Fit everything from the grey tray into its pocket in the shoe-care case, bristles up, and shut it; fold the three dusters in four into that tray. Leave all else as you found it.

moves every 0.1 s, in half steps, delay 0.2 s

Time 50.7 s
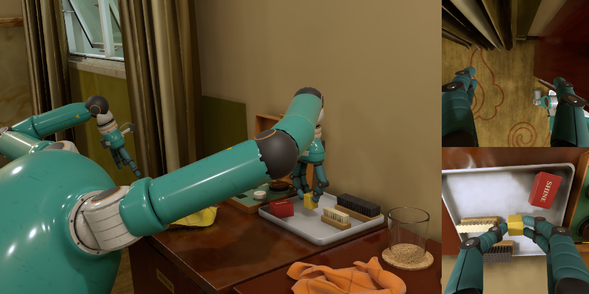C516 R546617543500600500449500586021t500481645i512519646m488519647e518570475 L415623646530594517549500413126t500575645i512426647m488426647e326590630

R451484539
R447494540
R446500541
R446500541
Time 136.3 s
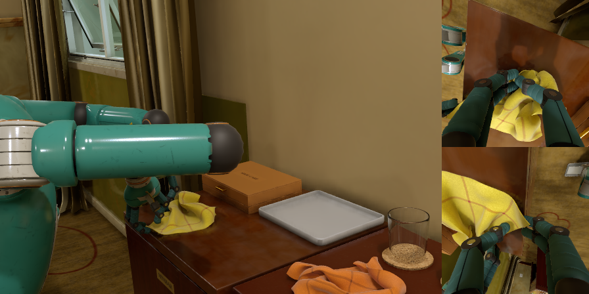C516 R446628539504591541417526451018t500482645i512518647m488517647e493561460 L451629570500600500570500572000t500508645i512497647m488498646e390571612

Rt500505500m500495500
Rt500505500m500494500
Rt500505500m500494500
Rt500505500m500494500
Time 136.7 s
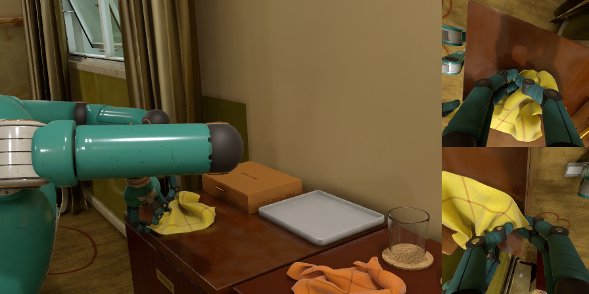C516 R446628539504591541417526451008t500489645i512517647m488511647e493561460 L451629570500600500570500572000t500508645i512497647m488498646e390571612

Rt500505500m500494500
Rt500505500m500494500
Rt500503500m500497500
Rt500506497i500493498m500494497
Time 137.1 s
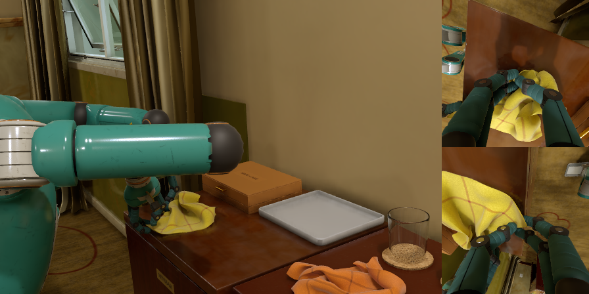C516 R446628539504591541417526451000t500494645i512518647m488505647e493561460 L451629570500600500570500572000t500508645i512497647m488498646e390571612

Rt500506497m500494497
hold
R501500501501500499500i500493498
hold
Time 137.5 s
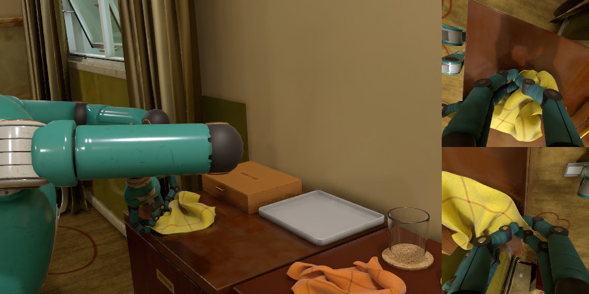C516 R446628539504591541417526451000t500497645i512517647m488503647e493561460 L451629570500600500570500572000t500508645i512497647m488498646e390571612

hold
Rt500505497i500497499m500494497
Rt500506497m500493497 L499504499
R500498500t500507497i500496499m500492497
R500494500t500508496m500492496 L500500500
R500486500i500495499m500491496 L500494500
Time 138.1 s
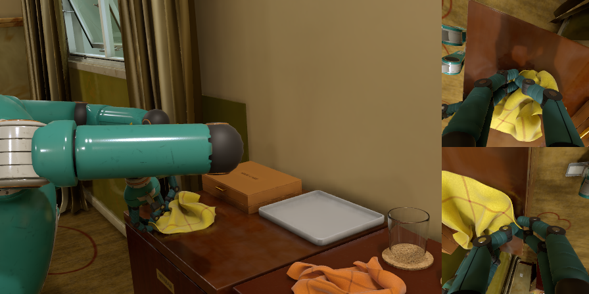C516 R446628539504591542417526451000t500498645i512511645m488503647e493562460 L451629570500600500570500572000t500508645i512497647m488498646e390571612

R500482500t500509495i500495498m500490495 L500490500
R504478499t500510495i500494498m500490495 L500484500
R506478497497500500500t500511495m500489495 L499482499
R513478496496500501500t500512494i500494498 L500480497500502500500t500477485m500513492
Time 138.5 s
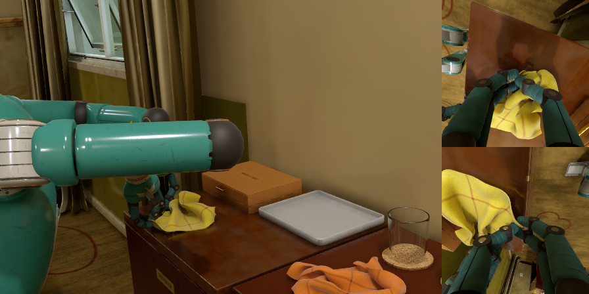C516 R446625539504591542417526451000t500498645i512510645m488503647e493560460 L451628570500600500570500572000t500506644i512498646m488501645e390571612

R519478493493502501500t500512493i500493497m500488494 L499480496500504500500
R523476492493502501500t500513493i500492497 L499478493500504500500t500482488i500521487
R523476492492502500500 L499476493500506500500i500516491
R523478492492502500500 L499474493500508500500
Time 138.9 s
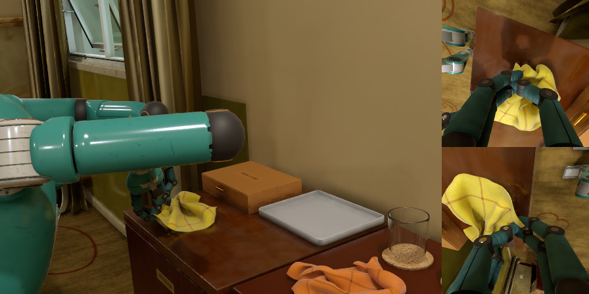C516 R449620538504592539417525450000t500499645i512510645m488503647e494555458 L451624569500600500571500571000t500497640i512504643m488507641e391569612

R523478492490500501500 L496474493500508500500t500482488i500517490m500513492
R523478492490500501500 L497476491500506500500t500480488i500518489m500515492
R523476492493502501500 L497476491499506501500
R521478490493502501500t500513492i500492496m500486493 L497478491499508501500t500509505i500492502m500489504
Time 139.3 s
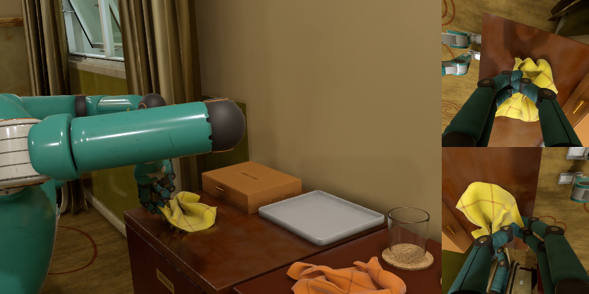C516 R454615536504595532416520450000t500499644i512509645m488503647e494550456 L451618567500600500575500567000t500496640i512504644m488507642e391566612

R520482492493502501500t500512493i500493497m500487494 L497482494500506500500m500490504
R514486495494500500500 L499486496500504500500t500509503i500492502m500491503
R509492497 L500492497t500509503m500492503
Li500495502
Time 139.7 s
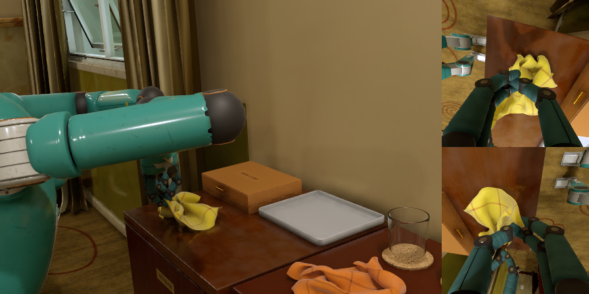C516 R459611534503596528415517450000t500500644i512509645m488502647e494546454 L450613566500600500577500563000t500497642i512500645m488503644e392564612

Li500494502m500491503
L500500500m500491504
Lt500508503i500495502m500492504
hold
